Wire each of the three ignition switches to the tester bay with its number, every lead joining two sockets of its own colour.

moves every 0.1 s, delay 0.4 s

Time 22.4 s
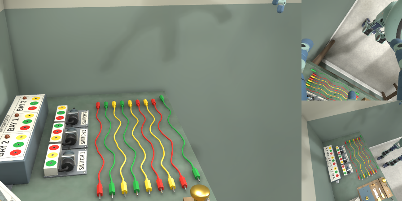C524 R606539509500600500529500404142t500418647i571541647m429541647e655446445

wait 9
R499501499t500501500i499500500m501500500
R492503492502500501500t500512500i490494500m510494500
R483506485504500501500
R475510477506500501500t500510499i491495499m509495499
R469512472507500502500t500507499i491495499m509495499
R466513469507500503500t500506500i490495500m510495500
R464514468507500503500t500505500i490494500m510494500
R464514468507500503500t500506500i489494500m511494500
R465514468507500503500t500507500i490494500m510494500
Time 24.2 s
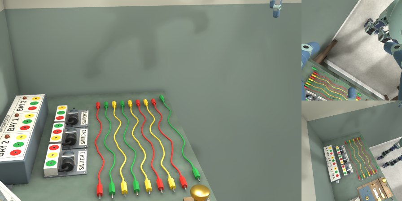C524 R596543500498600509529509405117t500433646i558533647m442533647e659446444

R464514467507500503500t500508500i490494499m510494499
R464515468507500503500t500509500i490494495m510494495
R464515469507500503500t500509500i490494491m510494491
R464514468507500503500t500509500i488493488m512493488
R465514468507499503500t500512495i490494491m510494491
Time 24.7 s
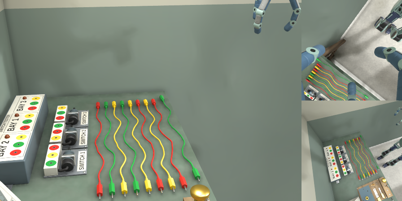C524 R579550484494597522528522407089t500442646i543525647m457525647e653446450

R465515468508499503500t500512491i490494495m510494495
R465515468507500502500t500512488i491495498m508495498
R465514468507500502500t500512491i495497499m505497499
R465514469507500503500t500509495i495497500m505497500
R467514470507500503500t500507498i496498500m504498500
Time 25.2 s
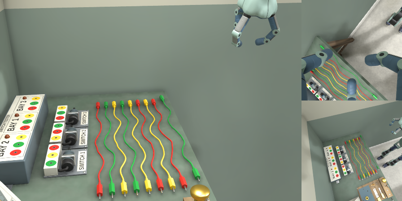C524 R558558465489592537527539412048t500461642i525514633m475514633e634450449

R473512476506500502500t500505499i496498500m504498500
R480509482504499502500t500504500
R489504491502499502500t500507500
R497501497t500503500i498499499m502499499
R500500500500500500500t500504500i500499500m501500500
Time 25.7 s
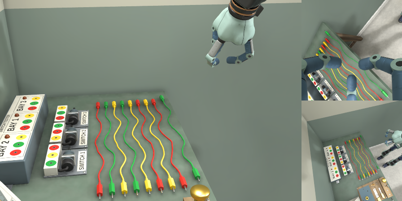C524 R541565450486586548525550417028t500474633i517510633m482510633e615460439

Rt500501499i497498499m503498499
Rt500499500i501500500m500500501
Rt500501500
B506499498
B517496495
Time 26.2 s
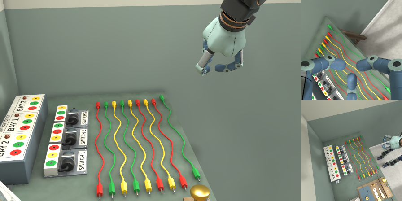C524 R537567446485585551525553419018t500481632i514508632m486508632e612462437

B529493492
B539491490
B548489487
B555487485
B559486483
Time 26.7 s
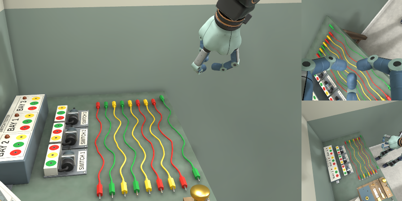C524 R531566447485585551523553419019t500482632i516509632m485509633e606462438

B562485483
B563485483
B559486484
B556486484
B549488486
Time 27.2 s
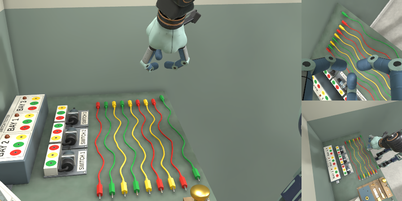C524 R499566453488585552519553417019t500482632i516509632m485509633e574462439

B540491489
B531493491
B519496494
B508498498
hold
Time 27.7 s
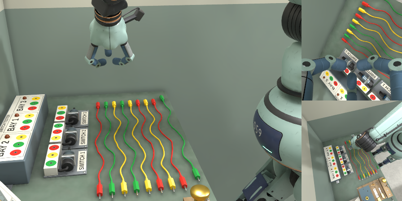C524 R469567461491585552514553416019t500482632i516509632m485509633e543462443

hold
hold
hold
hold
hold
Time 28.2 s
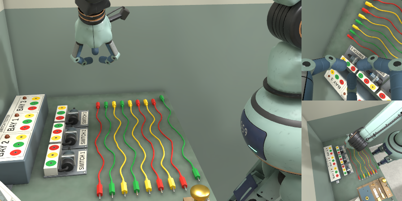C524 R465566462492585552513553416019t500482632i516509632m485509633e538462443

hold
R498506505500504501500t500494500i505503500m494503499
R496512511500509501500
R494518516501514501500m495503500
R492522519501517502500
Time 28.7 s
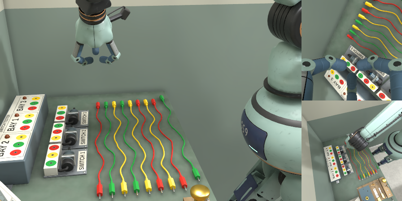C524 R465567462492585552513553416019t500482632i516509632m485509633e538462443

R492524521501518503500
R492524522501518503500
R492524522500518502500
R492523521500517502500
R492524522501518503500
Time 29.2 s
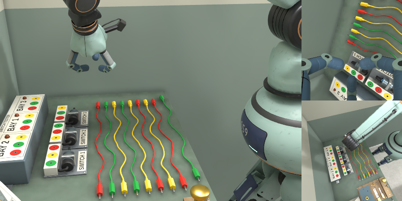C524 R461576471503584554490554417032t500476632i521512632m479512633e527470445

R492523521501518503500
R492524522501518502500
R493523521501517502500
R494519517501514502500
R495513513500510502500
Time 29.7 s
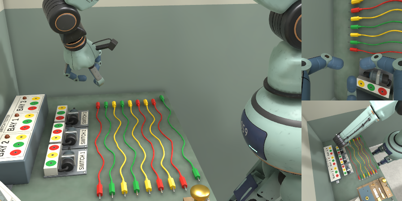C524 R457589483518584551460554426032t500476632i521512632m479512633e514483451

R498508507500505501500
hold
hold
hold
hold
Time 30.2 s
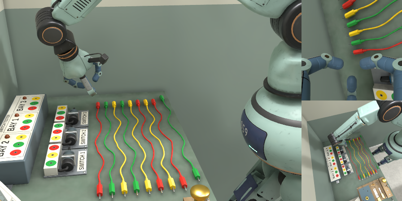C524 R454599491527584547442553438032t500476632i521512632m479512633e507495457

R503509506
R508519513
R510525518
R511527518
R508524514
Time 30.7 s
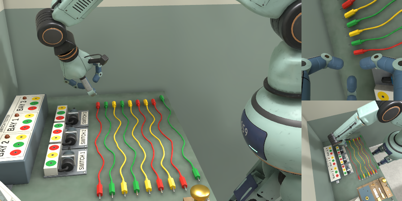C524 R455600492527584547442553438032t500476632i521512632m479512633e507495457

R505518508
R502513503
R501509501500499501500
R498504499500495501500
R497502499500491500500t500506500i496498500m504497500
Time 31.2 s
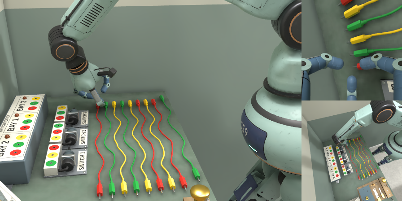C524 R459613499527584547443553438032t500476632i521512632m479512633e505500461

R496500498500487500500
R495500497500484500500i496498500m504497500
R495500496500483500500t500500499m502499499
R495500496500483500500t500502498i496498497m505498497
R495500497500482500500t500499500i499500499m502499499
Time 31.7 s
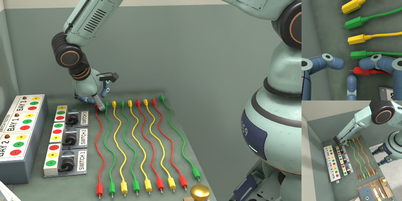C524 R458615499519584550453553429024t500481632i518510632m482510633e505500460

R496500497500482500500t500502499i496498498m504498498
R497501497500483500500t500498502i502501502m498501502
R497500496500483500500t500501500i498499500m502499500
R499501496500483500500t500500502i502501502m498501502
R500501497500483500500t500501501
